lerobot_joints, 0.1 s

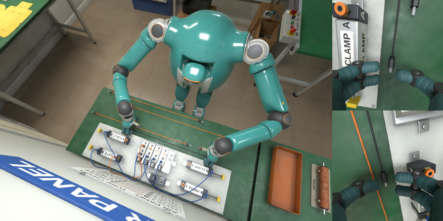R joints 45 44 -27 100 50 -103 48, 492 -256 59, 17 -2 -99, 98 -14 17, 22, tips 0 -21 129, 12 19 131, -12 19 131. L joints 58 51 -47 97 68 -90 54, 488 211 59, 9 -5 -99, -99 -6 -8, 23, tips 0 21 129, 12 -20 130, -12 -19 130. Torso joints 483. Base. Camera 651 75 955, -35 -19 -92, -36 93 -5
{"right_j1.pos": 44.6, "right_j2.pos": 43.6, "right_j3.pos": -27.1, "right_j4.pos": 100.4, "right_j5.pos": 49.7, "right_j6.pos": -102.6, "right_j7.pos": 47.9, "right_grip.pos": 18, "right_thumb_x.pos": 0.0, "right_thumb_y.pos": -20.5, "right_thumb_z.pos": 129.4, "right_index_x.pos": 11.5, "right_index_y.pos": 19.1, "right_index_z.pos": 130.6, "right_middle_x.pos": -11.5, "right_middle_y.pos": 18.6, "right_middle_z.pos": 130.5, "left_j1.pos": 57.5, "left_j2.pos": 51.2, "left_j3.pos": -47.5, "left_j4.pos": 97.5, "left_j5.pos": 67.9, "left_j6.pos": -90.2, "left_j7.pos": 53.9, "left_grip.pos": 18, "left_thumb_x.pos": 0.0, "left_thumb_y.pos": 20.5, "left_thumb_z.pos": 129.2, "left_index_x.pos": 11.5, "left_index_y.pos": -19.6, "left_index_z.pos": 130.5, "left_middle_x.pos": -11.5, "left_middle_y.pos": -18.7, "left_middle_z.pos": 130.3, "t1.pos": 483.3, "forward.pos": 0.0, "left.pos": 0.0, "turn_left.pos": 0.0}

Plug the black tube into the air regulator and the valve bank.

{"right_j1.pos": 47.0, "right_j2.pos": 43.3, "right_j3.pos": -31.0, "right_j4.pos": 93.5, "right_j5.pos": 52.1, "right_j6.pos": -103.3, "right_j7.pos": 41.4, "right_grip.pos": 18, "right_thumb_x.pos": 0.0, "right_thumb_y.pos": -20.5, "right_thumb_z.pos": 129.4, "right_index_x.pos": 11.5, "right_index_y.pos": 19.7, "right_index_z.pos": 130.4, "right_middle_x.pos": -11.5, "right_middle_y.pos": 18.5, "right_middle_z.pos": 130.6, "left_j1.pos": 59.3, "left_j2.pos": 47.7, "left_j3.pos": -51.9, "left_j4.pos": 94.0, "left_j5.pos": 64.8, "left_j6.pos": -92.8, "left_j7.pos": 53.6, "left_grip.pos": 18, "left_thumb_x.pos": 0.0, "left_thumb_y.pos": 20.9, "left_thumb_z.pos": 129.8, "left_index_x.pos": 11.5, "left_index_y.pos": -19.5, "left_index_z.pos": 130.4, "left_middle_x.pos": -11.5, "left_middle_y.pos": -18.6, "left_middle_z.pos": 130.3, "t1.pos": 482.7, "forward.pos": 0.0, "left.pos": 0.0, "turn_left.pos": 0.0}
